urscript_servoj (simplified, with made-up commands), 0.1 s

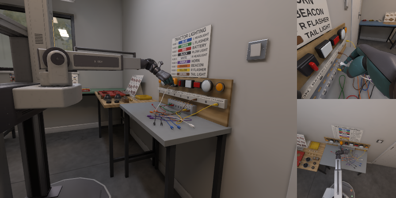R joints -25 91 122 -49 -70 125, 755 174 1000, 62 13 -77, 21 -98 1, 0, tips 19 40 121, 17 61 122, 7 33 70, -8 29 64, -17 31 56. Torso joints 634. Base. Camera 334 -853 1074, 23 96 -17, 97 -23 2
servoj([-0.4348, 1.5894, 0.122, -0.8494, -1.2170, 2.1882])
rq_move(255)
set_thumb([0.019, 0.040, 0.121])
set_index([0.017, 0.061, 0.122])
set_middle([0.007, 0.033, 0.070])
set_ring([-0.008, 0.029, 0.064])
set_little([-0.017, 0.031, 0.056])
set_torso([0.634])
set_base([0.000, 0.000, 0.0000])

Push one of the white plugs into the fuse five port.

servoj([-0.4874, 1.5252, 0.135, -0.8722, -1.2147, 2.2721])
set_thumb([0.021, 0.069, 0.106])
set_index([0.021, 0.031, 0.110])
set_ring([-0.008, 0.029, 0.063])
set_little([-0.017, 0.031, 0.057])
set_base([0.000, 0.000, 0.0002])
